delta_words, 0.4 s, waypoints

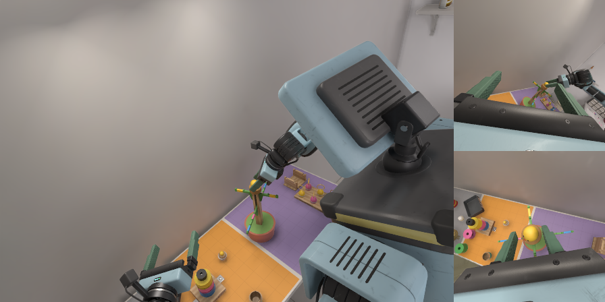R -4 667 706, -55 81 19, 31 -1 95, 50. L -222 554 401, 3 7 100, 94 -34 -1, 110. Base. Camera 951, -9 58 81, 99 16 0

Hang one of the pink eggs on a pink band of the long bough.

R right 62 down 11 away 24 tipaway 4 cw 2 tipright 3 close 6 L right 0 B500500500
